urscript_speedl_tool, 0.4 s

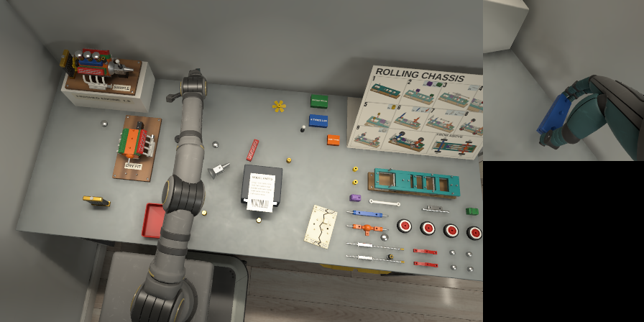R -147 1068 600, 0 100 0, -6 0 100, 65, tips 13 2 104, 17 79 106, 3 80 105. Base. Camera 1153, 0 95 31, 100 0 0

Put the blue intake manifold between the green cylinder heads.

speedl(in_tool([0.149, -0.127, -0.033, 0.00, 0.00, 0.12]), a=5)
rq_move(95)
set_thumb([0.000, 0.000, 0.000])
set_index([0.000, 0.000, 0.000])
set_middle([0.000, 0.000, 0.000])
set_base([0.000, 0.000, 0.000])
